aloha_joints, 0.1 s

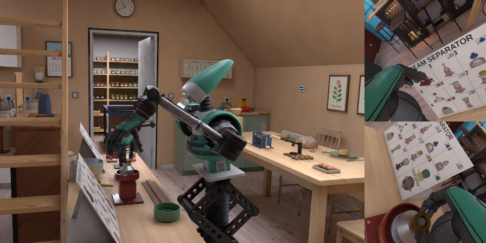R joints 132 37 -119 121 85 -40 44, 440 3 201, 0 0 -100, 71 71 1, 29, tips 13 24 124, 23 69 125, 6 68 124, -10 41 57, -21 41 52. L joints 81 79 -44 109 74 -90 36, 490 391 329, 0 0 -100, -98 -20 0, 96, tips 15 12 123, 21 -106 124, 4 -106 125, -13 -107 122, -28 -104 102. Torso joints 243. Base. Camera 626 1655 598, -26 -96 -12, -96 26 2
[1.422, 1.380, -0.776, 1.899, 1.285, -1.575, 0.626, 1.00, 0.015, 0.012, 0.123, 0.021, -0.106, 0.124, 0.004, -0.106, 0.125, -0.013, -0.107, 0.122, -0.028, -0.104, 0.102, 2.303, 0.641, -2.080, 2.107, 1.478, -0.705, 0.765, 0.30, 0.013, 0.024, 0.124, 0.023, 0.069, 0.125, 0.006, 0.068, 0.124, -0.010, 0.041, 0.057, -0.021, 0.041, 0.052, 0.243, 0.000, 0.000, 0.000]

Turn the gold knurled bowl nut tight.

[1.420, 1.386, -0.775, 1.899, 1.288, -1.571, 0.624, 1.00, 0.015, 0.012, 0.123, 0.021, -0.106, 0.124, 0.004, -0.106, 0.125, -0.013, -0.107, 0.122, -0.028, -0.104, 0.102, 2.229, 0.572, -1.953, 2.147, 1.248, -1.037, 1.359, 0.15, 0.019, 0.044, 0.120, 0.023, 0.059, 0.122, 0.006, 0.062, 0.122, -0.010, 0.041, 0.056, -0.021, 0.041, 0.051, 0.242, 0.000, 0.000, 0.000]
